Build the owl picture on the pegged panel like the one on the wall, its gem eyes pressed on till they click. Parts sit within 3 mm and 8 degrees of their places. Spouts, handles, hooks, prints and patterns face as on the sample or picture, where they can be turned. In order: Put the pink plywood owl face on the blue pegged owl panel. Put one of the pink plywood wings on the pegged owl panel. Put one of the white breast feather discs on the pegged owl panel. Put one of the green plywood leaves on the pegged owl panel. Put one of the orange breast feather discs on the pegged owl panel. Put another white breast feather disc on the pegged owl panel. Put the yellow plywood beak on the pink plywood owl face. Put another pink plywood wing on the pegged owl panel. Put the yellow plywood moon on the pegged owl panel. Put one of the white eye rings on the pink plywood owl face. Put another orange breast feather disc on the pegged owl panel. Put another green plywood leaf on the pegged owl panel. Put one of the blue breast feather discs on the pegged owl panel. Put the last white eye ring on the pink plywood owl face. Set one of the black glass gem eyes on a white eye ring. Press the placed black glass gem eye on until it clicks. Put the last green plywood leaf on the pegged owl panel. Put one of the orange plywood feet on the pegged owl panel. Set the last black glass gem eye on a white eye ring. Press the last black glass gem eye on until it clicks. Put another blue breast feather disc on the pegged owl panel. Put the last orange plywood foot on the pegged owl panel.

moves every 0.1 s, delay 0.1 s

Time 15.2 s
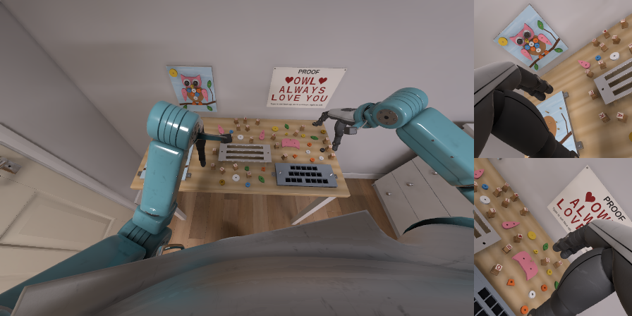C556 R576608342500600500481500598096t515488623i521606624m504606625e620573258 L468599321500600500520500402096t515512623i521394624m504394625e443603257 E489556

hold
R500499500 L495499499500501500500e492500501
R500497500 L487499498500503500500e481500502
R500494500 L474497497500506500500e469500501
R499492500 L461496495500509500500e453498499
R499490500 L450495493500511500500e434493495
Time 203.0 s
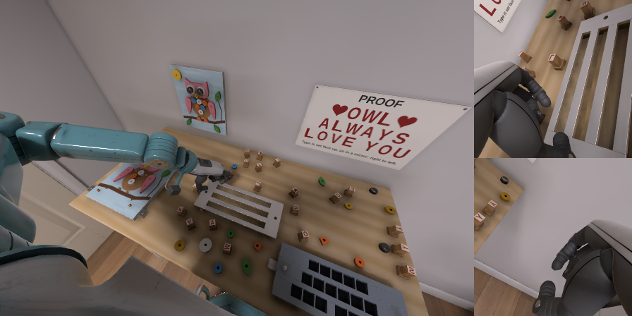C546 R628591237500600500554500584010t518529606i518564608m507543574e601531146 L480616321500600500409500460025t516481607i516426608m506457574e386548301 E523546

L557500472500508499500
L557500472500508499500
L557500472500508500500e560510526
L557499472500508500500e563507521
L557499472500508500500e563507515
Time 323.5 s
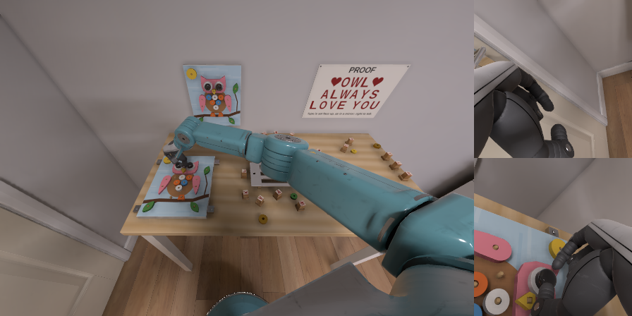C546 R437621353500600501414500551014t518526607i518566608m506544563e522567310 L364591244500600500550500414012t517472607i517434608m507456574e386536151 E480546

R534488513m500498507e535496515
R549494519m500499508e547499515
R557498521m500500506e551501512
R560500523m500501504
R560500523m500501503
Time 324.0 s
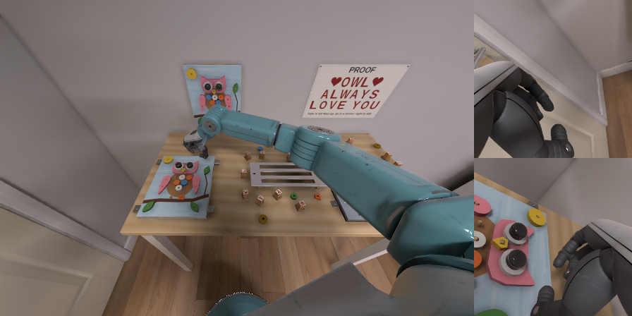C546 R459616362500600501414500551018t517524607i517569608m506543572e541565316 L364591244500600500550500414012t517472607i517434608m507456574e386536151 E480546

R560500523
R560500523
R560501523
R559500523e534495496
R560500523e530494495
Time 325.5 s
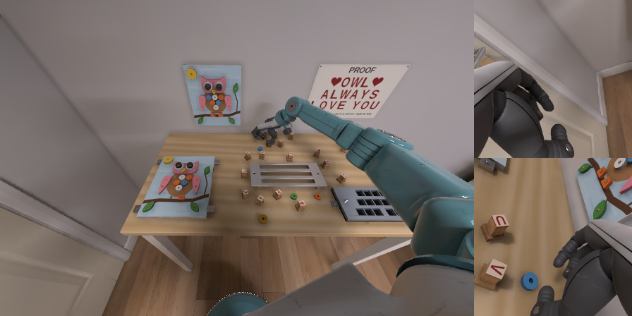C546 R526621388500600500414500551018t517524607i517569608m506544574e577566313 L364591244500600500550500414012t517472607i517434608m507456574e386536151 E480546

R497507499
R494515499
R494523499
R496526499
R498521500
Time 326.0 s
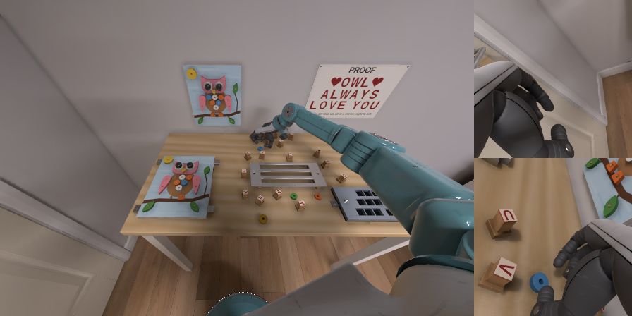C546 R524628388500600500414500551018t517524607i517569608m506544574e574568313 L364591244500600500550500414012t517472607i517434608m507456574e386536151 E480546

R499513500
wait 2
R500500500
hold
Rt501503500i501497500
Rt501505500i501495500
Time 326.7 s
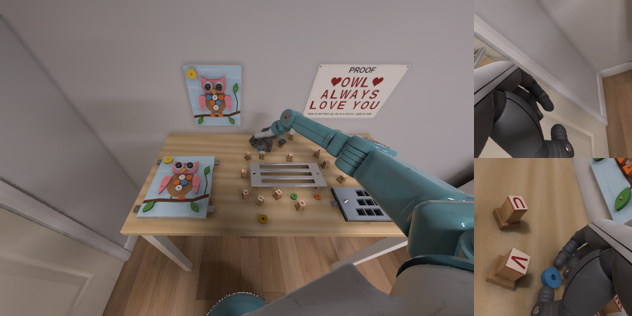C546 R524633387500600500414500551017t517524607i517569608m506544574e572571313 L364591244500600500550500414012t517472607i517434608m507456574e386536151 E480546

Ri501495500
Ri500495500
Rt500502500i500495500
Rt500499499i500498499
Rt500501498i501497498m500500498
Rt500504497i501496497m500500497
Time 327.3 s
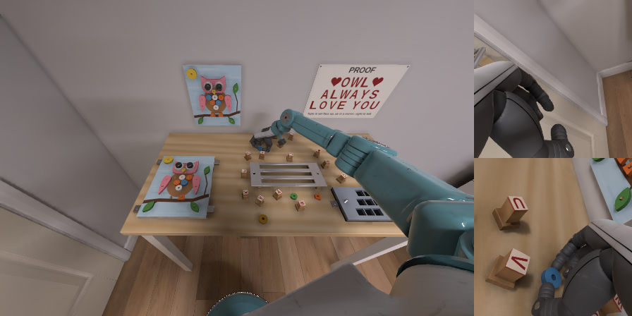C546 R524633387500600500414500551011t517528607i518563608m506544574e572571313 L364591244500600500550500414012t517472607i517434608m507456574e386536151 E480546

Rm500500497
Rt501505498i501494498m500500497
Rt500505499m500500497
Rm500500497
Rm500500497
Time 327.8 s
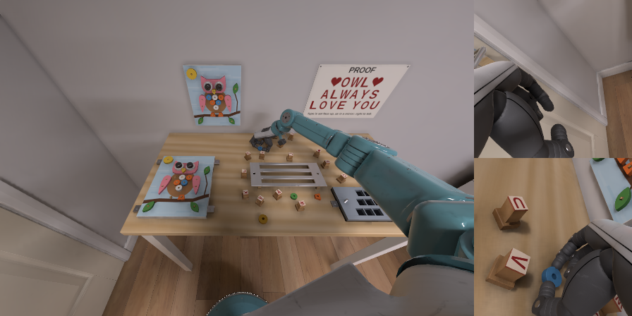C546 R524633387500600500414500551010t518529606i518563608m506544569e572571313 L364591244500600500550500414012t517472607i517434608m507456574e386536151 E480546

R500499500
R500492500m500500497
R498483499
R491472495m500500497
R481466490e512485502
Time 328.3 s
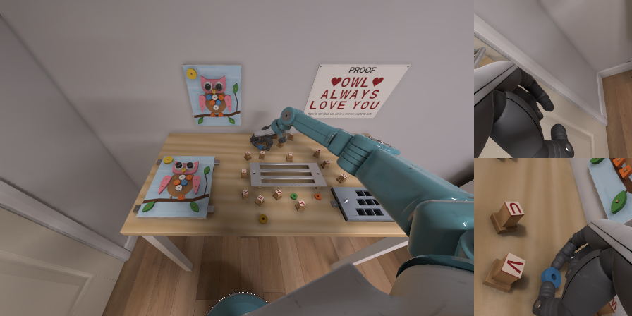C546 R524630387500600500414500551010t518529607i518563608m506544566e573570313 L364591244500600500550500414012t517472607i517434608m507456574e386536151 E480546

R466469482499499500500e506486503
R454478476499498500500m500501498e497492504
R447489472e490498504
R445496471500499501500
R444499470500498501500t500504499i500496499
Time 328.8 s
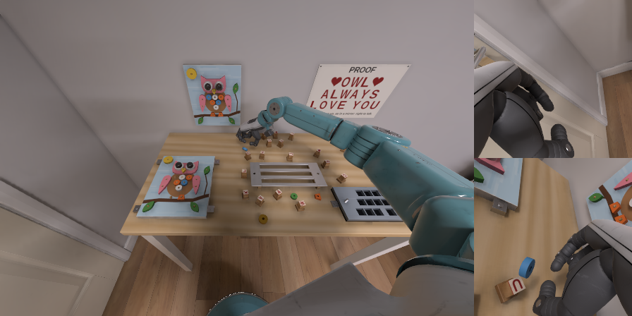C546 R505617377501600500413501550006t518532606i519559606m506545563e574564314 L364591244500600500550500414012t517472607i517434608m507456574e386536151 E480546

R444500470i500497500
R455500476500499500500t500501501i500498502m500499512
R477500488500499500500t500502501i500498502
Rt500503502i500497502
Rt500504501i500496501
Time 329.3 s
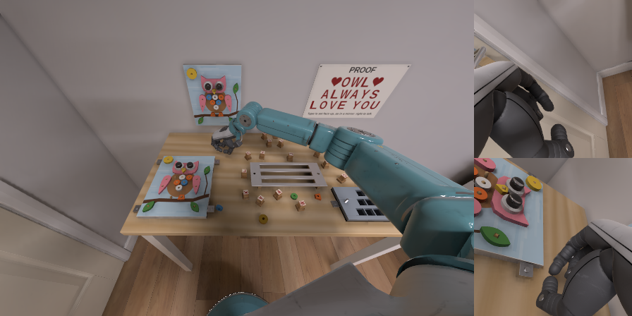C546 R481616365500600500412500548000t518535606i519555607m507543571e564567316 L364591244500600500550500414012t517472607i517434608m507456574e386536151 E480546

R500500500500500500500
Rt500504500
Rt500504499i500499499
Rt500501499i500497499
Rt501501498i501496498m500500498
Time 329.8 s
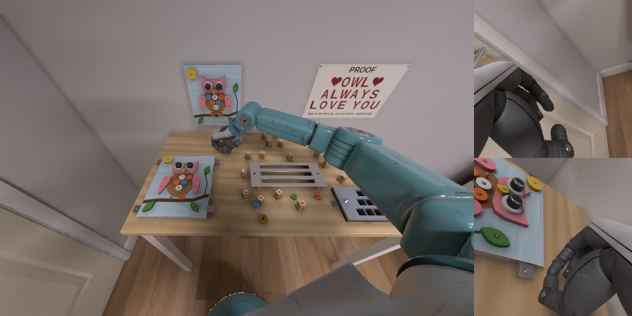C546 R481616365500600500412500548000t517540607i519552609m507544574e564567316 L364591244500600500550500414012t517472607i517434608m507456574e386536151 E480546

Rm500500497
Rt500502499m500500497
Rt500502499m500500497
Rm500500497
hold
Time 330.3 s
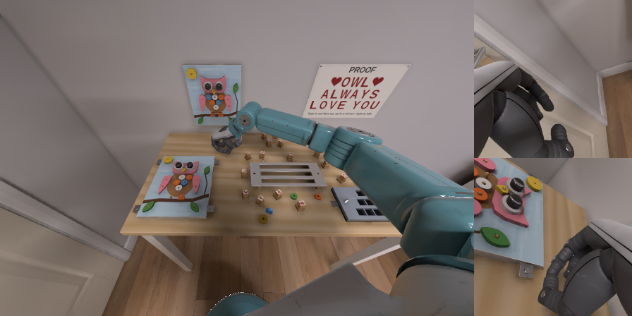C546 R481616365500600500412500548000t518539606i520551608m507544571e564566316 L364591244500600500550500414012t517472607i517434608m507456574e386536151 E480546

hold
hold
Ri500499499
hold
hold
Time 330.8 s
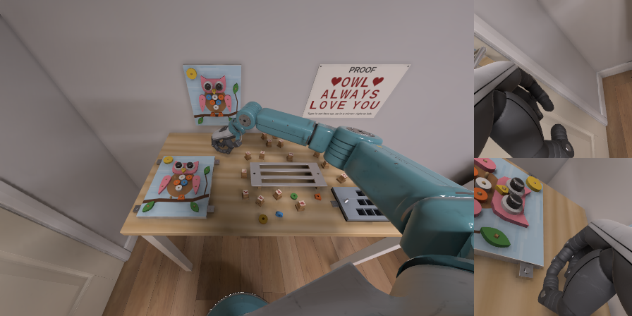C546 R481616365500600500412500548000t518539606i520551608m507544569e564566316 L364591244500600500550500414012t517472607i517434608m507456574e386536151 E480546

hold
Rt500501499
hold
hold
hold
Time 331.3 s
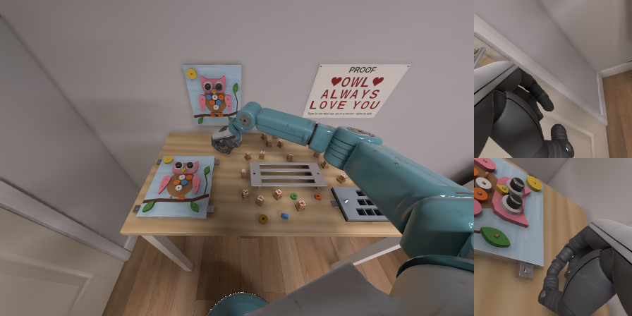C546 R481616365500600500412500548000t518539606i519551608m507544569e564566316 L364591244500600500550500414012t517472607i517434608m507456574e386536151 E480546

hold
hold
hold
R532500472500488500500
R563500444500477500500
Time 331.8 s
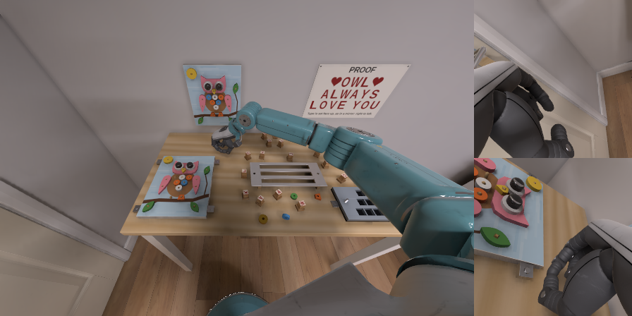C546 R481616365500600500412500548000t518539606i519551608m507544569e564566316 L364591244500600500550500414012t517472607i517434608m507456574e386536151 E480546

R582500430500471500500
R591500420499466500500t500502499e590479452
R601501410499462499500e589463437
R605503405498460499500
R604507406498460500500
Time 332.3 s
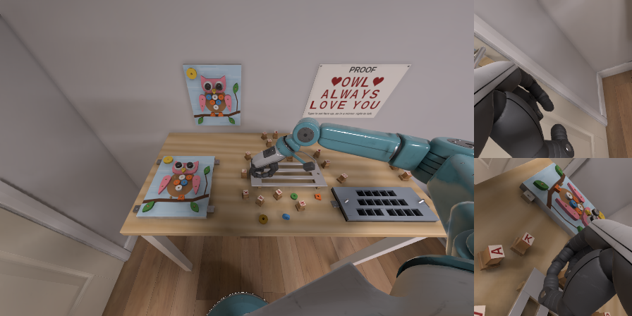C546 R523617328500600502400501496000t517539606i519551608m507544569e608559295 L364591244500600500550500413012t517472607i517434608m507456574e386536151 E480546

R592514416498465500500
R568526438498474500500
R543534461498483500500
R521532482499491499500
R506523494
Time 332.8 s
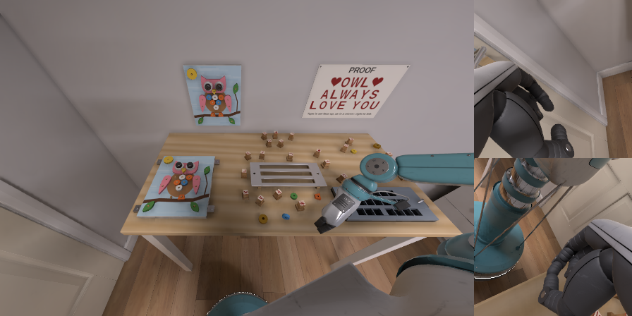C546 R564627291499600500416500446000t517539606i519551608m507544569e624536270 L364591244500600500550500414012t517472607i517434608m507456574e386536151 E480546

R500511499
hold
Ri500498499
R500500500
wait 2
R497497501500502500500t500501500i500500499
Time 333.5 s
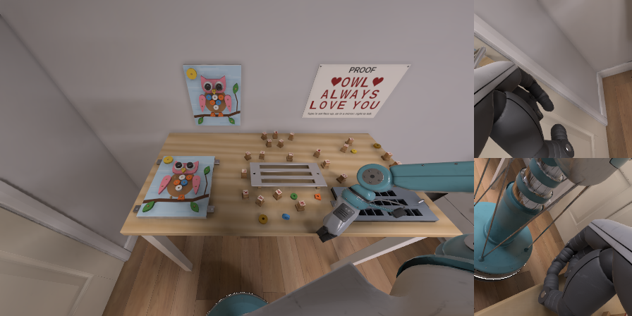C546 R565633290500600500417500444000t517539606i519551608m507544569e624539271 L364591244500600500550500414012t517472607i517434608m507456574e386536151 E480546

R493495502500505500500t500496501i499506500m500500502
R484494505500510501500t500489501i498515500
R476495507500516501500t499486500i498517500m499501503
R468497510500521500500t499489500i498514500m500500502
R463498511500524500500t500494501i499506500m500500502
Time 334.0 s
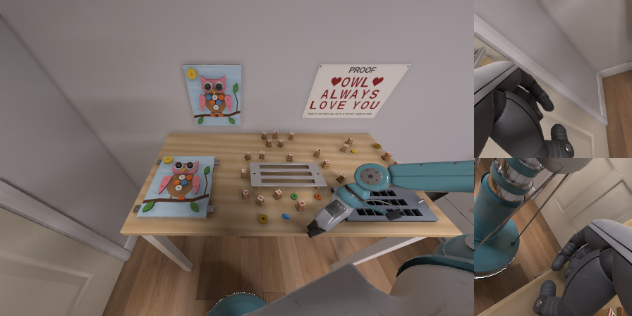C546 R557631292500600500408500460012t517528606i517566608m506544571e624539272 L364591244500600500550500414012t517472607i517434608m507456574e386536151 E480546

R463499511500524500500t500498500m500499503
R466499510500522500500
R473499507500518501500
R480499505500513501500
R489500503500507501500
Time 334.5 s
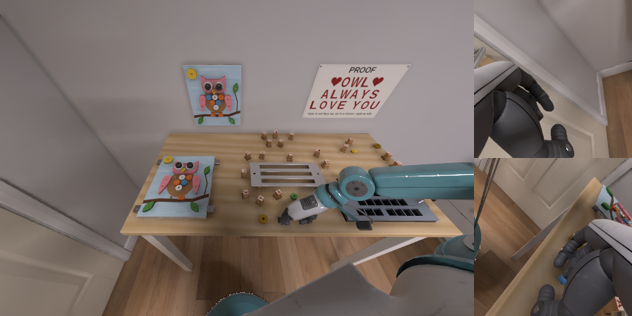C546 R540630297500600500400500496017t517525606i517569608m506543574e622546276 L364591244500600500550500414012t517472607i517434608m507456574e386536151 E480546

hold
hold
hold
hold
R502500503
R503500505
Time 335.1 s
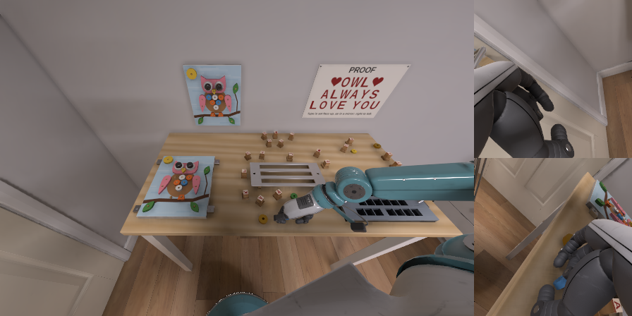C546 R539630298499600500400499500017t517525606i517569608m506543574e621548277 L364591244500600500550500414012t517472607i517434608m507456574e386536151 E480546

R503500506
R502500505
R502500505
R502500505
R502500505
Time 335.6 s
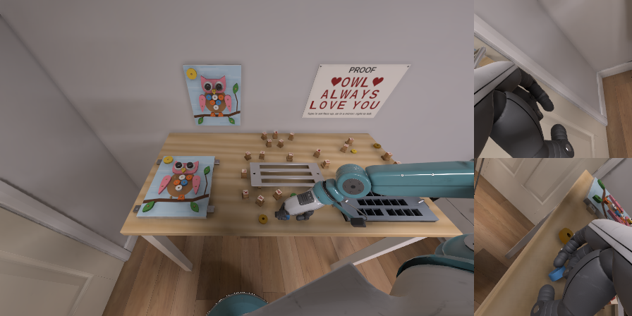C546 R540630301499600500400499500017t517525606i517569608m506543574e621548277 L364591244500600500550500414012t517472607i517434608m507456574e386536151 E480546

R502500504
R502500504
R501500504
R501500504
R501500503
